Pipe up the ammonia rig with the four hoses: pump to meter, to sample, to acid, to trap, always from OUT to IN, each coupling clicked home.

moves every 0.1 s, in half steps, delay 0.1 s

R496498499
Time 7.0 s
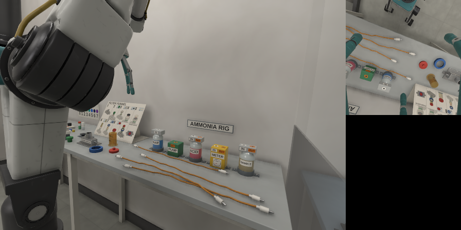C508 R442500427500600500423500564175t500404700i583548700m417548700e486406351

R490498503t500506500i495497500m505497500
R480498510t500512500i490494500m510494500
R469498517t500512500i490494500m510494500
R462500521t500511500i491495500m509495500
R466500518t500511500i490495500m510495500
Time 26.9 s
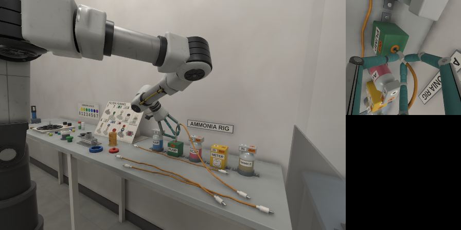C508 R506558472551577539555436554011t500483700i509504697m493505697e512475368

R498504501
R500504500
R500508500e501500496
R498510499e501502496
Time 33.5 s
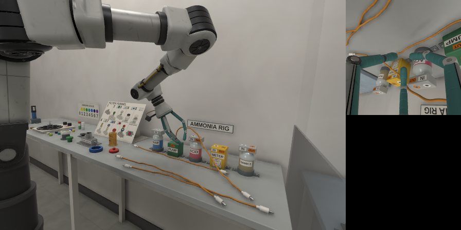C508 R513556435551586492520497598028t500480699i517511699m483511699e512457366

R602504403441472512500e512488459
R604508405444472514500e513510459
R606512404445474517500e515526456
R606520404443474520500
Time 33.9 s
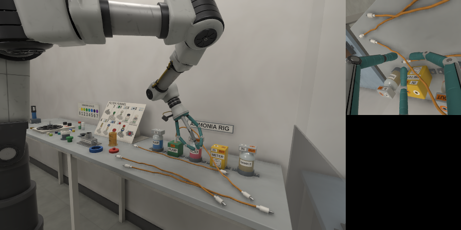C508 R531556417547583471502532595028t500480699i517511699m483511699e514454359

R607526406444476524500
R601536410445474526500
R599544416446476530500
R582552428450478528500e497564519
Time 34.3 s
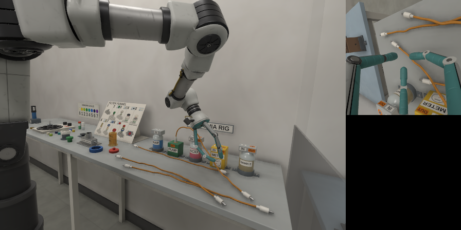C508 R551563397540576449480562576028t500480699i517511699m483511699e516461355

R564554445459482526500
R539552462474488518500
R522544475488492508500
R508530485e499532502
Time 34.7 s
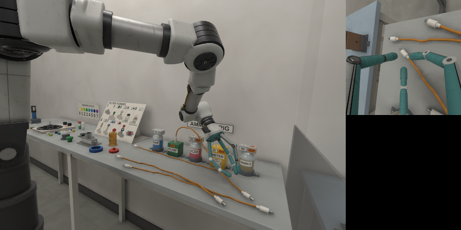C508 R560571389535570438466571561028t500480699i517511699m483511699e515469358

Re500522494
R499502498
hold
hold
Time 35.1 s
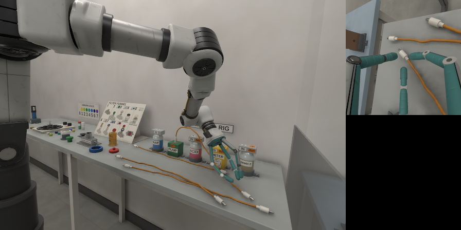C508 R561574388536570438465572560028t500480699i517511699m483511699e515472358

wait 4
R496494501
hold
hold
hold
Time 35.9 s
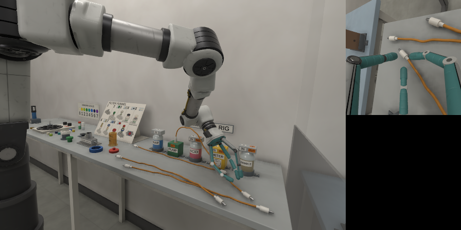C508 R561573388536570438465572560028t500480699i517511699m483511699e515472358

R507510490500498500500
R516522481500494500500e503526487
R523538471498490501500e503542472
R521542471500488500500e503540472
R516540477500488500500
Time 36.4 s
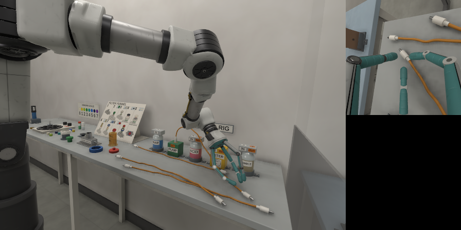C508 R564577386538569439464572559028t500480699i517511699m483511699e515475356

R510532485
R502524493
R499516496e498522499
Rm499500501e498518494
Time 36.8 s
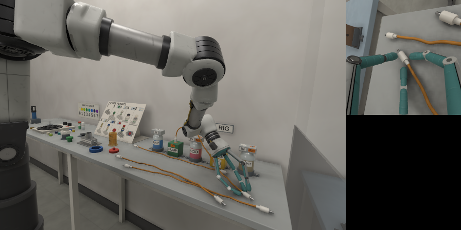C508 R567584383541569441460572557027t500480699i517510699m483510698e515480353

hold
Ri501503501
Rm498503501
Ri501504502m497504502
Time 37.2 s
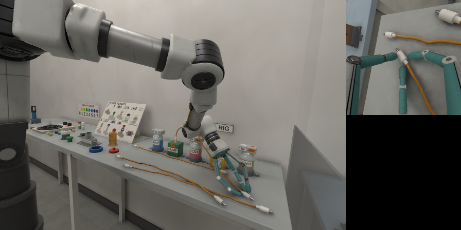C508 R567584383541569441460572557026t500480699i517508698m483508699e515481352

Rt500503500i491497502m509496501
Ri482492493m518491493
Ri484493493m517492493
Ri489494493m512495493
Ri490498497m509501497
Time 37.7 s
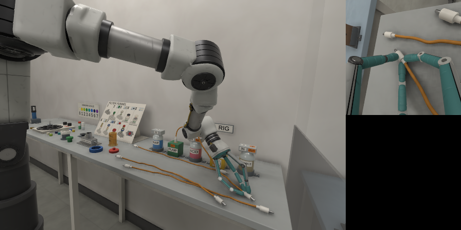C508 R567585382541570441460572557010t500482699i509502696m492501696e515482352

hold
hold
Ri490497496
hold
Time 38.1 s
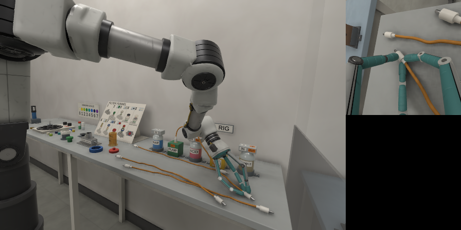C508 R567585382541570441460572557010t500482699i509503697m492502696e515481352

hold
hold
R496478501
R497458503502500499500
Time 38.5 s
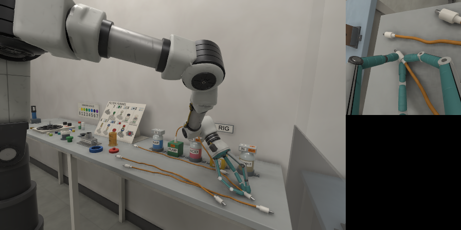C508 R567585382541570441460572557010t500482699i509502696m492502696e516481352

R494432508513502496500
R493418512526504495500
R489406522542508495500e516440415
R489404528551512496500e512444408
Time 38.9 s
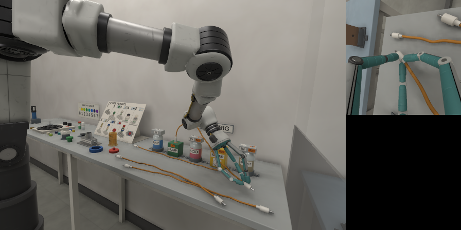C508 R566574385541574447462567564010t500483699i509502696m492503696e517476346

R486406539557516497500e506448411
R484412548558516498500e502464416
R483418557558518500500
R482424561557518503500
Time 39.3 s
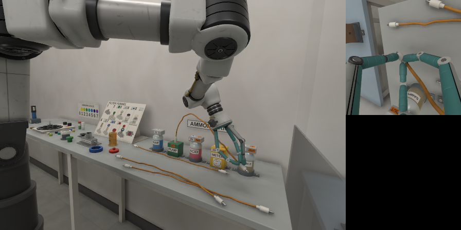C508 R564560393539587471470542585010t500483699i508501695m493504696e519466331

R483430567555518505500
R484436571557518509500
R483448573557520511500
R483454573558520513500
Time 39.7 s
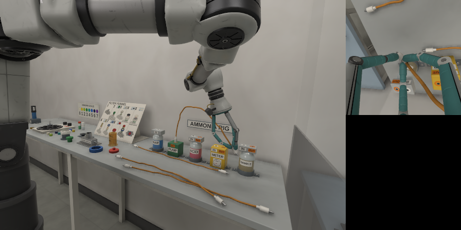C508 R561549407534594497479510597010t500483699i508501695m493504696e518464321

R483464573556520516500
R485472575555520518500
R487482574554518522500e495506474
R489492572554518524500
